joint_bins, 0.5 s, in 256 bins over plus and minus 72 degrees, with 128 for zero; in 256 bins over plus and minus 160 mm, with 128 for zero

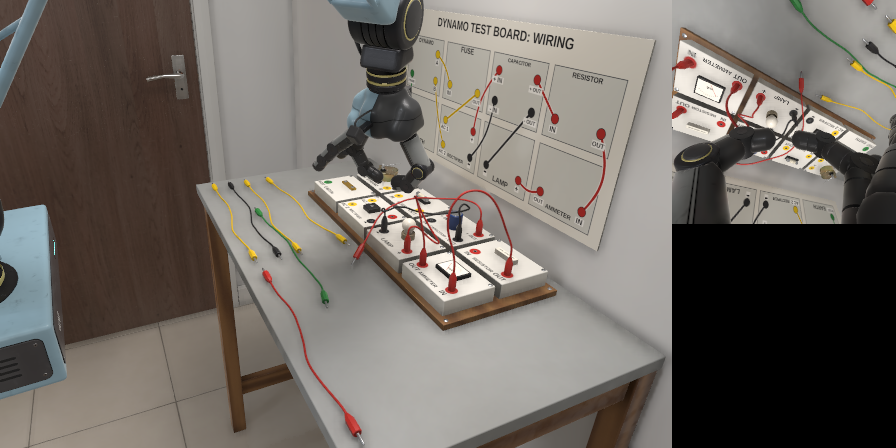R joints 49 36 63 110 145 -46 95, 697 24 168, 16 14 -98, -42 90 6, 18, tips 0 -22 158, 30 125 157, 0 19 160, -30 120 161. Torso joints 479. Camera 241 -652 503, 42 79 -46, 89 -47 0

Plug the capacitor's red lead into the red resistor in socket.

110 125 105 148 93 169 180 30 128 128 128 128 128 128 128 128 128 128 127 129 128
